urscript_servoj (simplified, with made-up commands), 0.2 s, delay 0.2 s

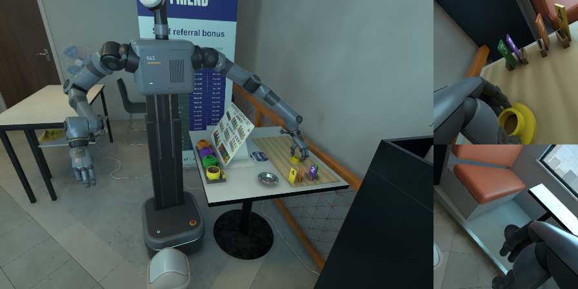R joints -37 47 -3 129 26 -46 18, 374 -369 914, -1 -2 -100, 100 9 -1, 34, tips 17 22 123, 26 72 125, 6 72 124, -13 40 67. L joints 3 65 -28 33 138 -30 -64, 323 743 787, 1 -1 -100, -95 -30 0, 43, tips 17 -16 124, 26 -75 125, 6 -74 124, -13 -40 67. Torso joints 791. Base. Camera 1210 -183 1484, -81 34 -48, 37 93 5
right: servoj([-0.6454, 0.8196, -0.0456, 2.2444, 0.4582, -0.8088, 0.3181])
right: rq_move(165)
right: set_thumb([0.017, 0.022, 0.123])
right: set_index([0.026, 0.072, 0.125])
right: set_middle([0.006, 0.072, 0.124])
right: set_ring([-0.013, 0.040, 0.067])
left: servoj([0.0583, 1.1388, -0.4961, 0.5826, 2.4034, -0.5304, -1.1236])
left: rq_move(142)
left: set_thumb([0.017, -0.016, 0.124])
left: set_index([0.026, -0.075, 0.125])
left: set_middle([0.006, -0.074, 0.124])
left: set_ring([-0.013, -0.040, 0.067])
set_torso([0.791])
set_base([0.000, 0.000, 0.0000])

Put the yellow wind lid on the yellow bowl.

right: rq_move(163)
right: set_thumb([0.017, 0.021, 0.123])
right: set_index([0.026, 0.073, 0.125])
left: servoj([0.0506, 1.1467, -0.4961, 0.5940, 2.4064, -0.5284, -1.1188])
left: rq_move(185)
left: set_thumb([0.017, -0.027, 0.122])
left: set_index([0.025, -0.068, 0.124])
left: set_middle([0.006, -0.070, 0.123])
left: set_ring([-0.013, -0.040, 0.064])
set_base([0.000, 0.000, 0.0002])
